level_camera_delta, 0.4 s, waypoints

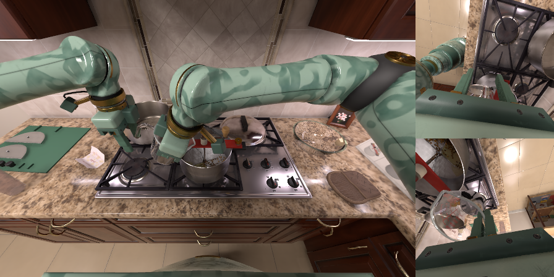R -107 283 234, -46 87 17, -14 11 -98, 4. L -224 297 288, 0 100 0, 2 0 100, 50. Base. Head 0 45. Camera 594, 0 71 71, 100 0 0

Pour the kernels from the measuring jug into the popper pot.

R576497493499498474496 L500500500 B500500500
